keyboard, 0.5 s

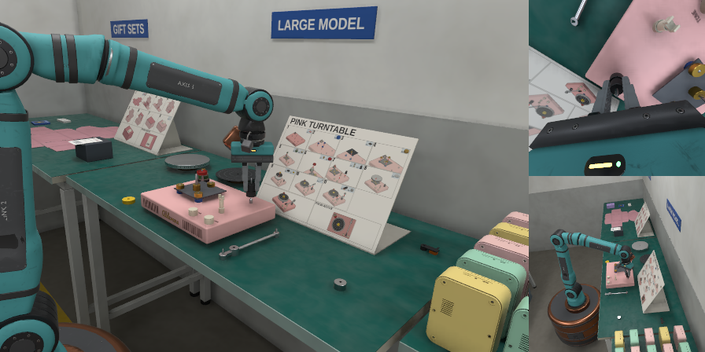R -25 358 1027, 0 100 0, -99 0 -10, 20. Base. Camera 460, 1 30 95, 100 -3 0

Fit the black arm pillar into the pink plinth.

> d1 f21 s1 x20
